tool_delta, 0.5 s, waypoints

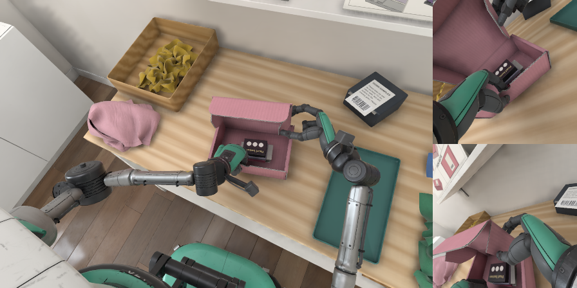R 74 619 363, -85 34 40, 43 3 90, 47, tips 11 15 124, 23 75 125, 7 79 123, -10 40 59, -21 40 53. L -72 728 285, 1 100 3, -41 3 -91, 0, tips 16 -44 121, 22 -56 124, 9 -55 122, -10 -43 56, -22 -41 52. Base. Camera 776, -17 88 45, 98 19 0

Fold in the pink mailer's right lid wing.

R503502510503500501453t510542487i498480496m498477495r500501498l500502498 L501503513498500501501t504471484i498516493m497514493r500500501l501500501 B500500501
